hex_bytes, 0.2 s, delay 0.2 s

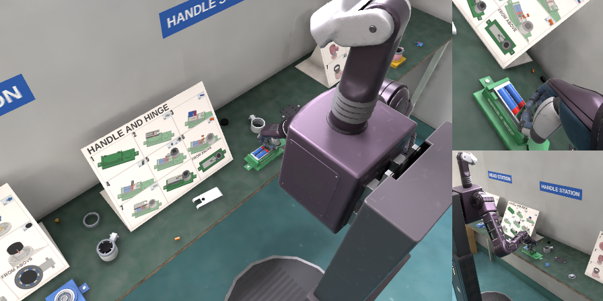R 138 986 816, -2 100 5, -84 -5 55, 0, tips 14 29 90, 15 47 91, 5 36 57, -8 35 50, -18 34 46. Base. Camera 1025, 0 78 63, 100 0 0

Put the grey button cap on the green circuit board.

800800800800800800F348037C88067FF8368038008008008008007E9800800800800800800
